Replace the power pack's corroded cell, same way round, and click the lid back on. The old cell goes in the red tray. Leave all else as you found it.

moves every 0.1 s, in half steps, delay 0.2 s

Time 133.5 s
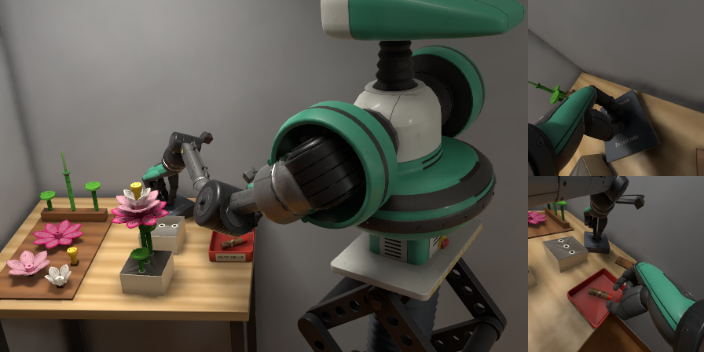C528 R486681537465594496465491593013t515527625i515566626m506543574r490540566l478539560e578665562 L430690581500600501582500443009t514468625i525445626m507443625r490457557l479458551e477640486

L500536500e496502495
L500542500e496500495
L499546498e499502496
L499550498e501504497
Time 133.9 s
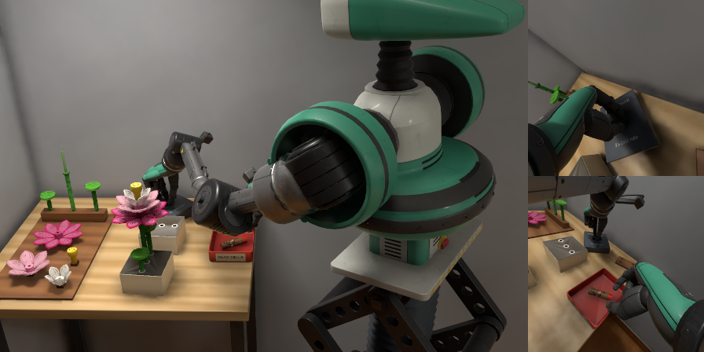C528 R487681537465594496465491593013t515527625i515566626m506543574r490540566l478539560e578665562 L430690581500600501582501443009t513468625i524445626m507443625r490457557l479458551e476639486

L499552498
hold
hold
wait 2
L499538498
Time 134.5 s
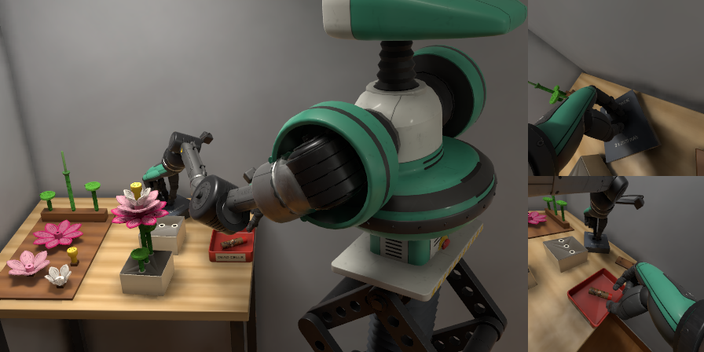C528 R487681536465594496465491593013t515527625i515566626m506543574r490540566l478539560e578664562 L430690581500600501582501443009t513468625i524445626m507443625r490457557l479458551e475638486

L499524498
L499510498
L501498497
L499490498
L499484498
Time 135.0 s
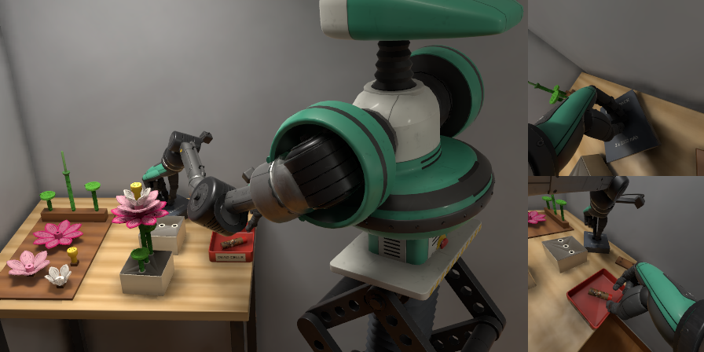C528 R486681537466594496465491593013t515527625i515566626m506543574r490540566l478539560e578665562 L430690581501600500582500443009t513468625i525445626m507443625r490457557l479458551e475639485

hold
hold
hold
L500498500
